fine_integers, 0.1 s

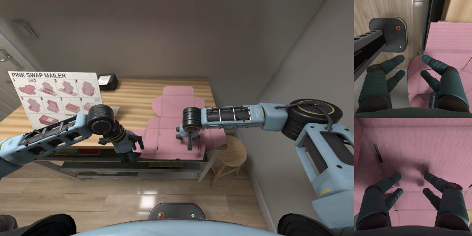R 453 -53 24, 30 -1 -95, 1 100 0, 44, tips 18 -31 131, 19 29 131, -19 30 131, -19 -30 131. L 336 171 70, -4 -21 -98, 100 -1 -3, 34, tips 19 25 131, 19 -25 131, -19 -25 131, -19 25 131. Base. Head 0 50. Camera 127 1 549, 64 0 -77, 0 -100 0
45325,-5289,2383,127,28323,-67,4399,1836,-3069,13138,1857,2950,13100,-1857,2963,13140,-1857,-3012,13119,33565,17140,7009,21318,21201,-2614,3383,1859,2520,13114,1857,-2483,13121,-1857,-2536,13121,-1857,2481,13126,0,0,0,-12,8712

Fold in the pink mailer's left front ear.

45312,-5335,1423,230,28290,14,4414,1992,-2877,13189,1857,3158,13249,-1857,2991,13143,-1857,-3042,13123,33564,17115,6226,21316,21203,-2618,3416,1859,2525,13168,1857,-2510,13127,-1857,-2572,13128,-1857,2518,13133,-3,2,-1,-18,8711
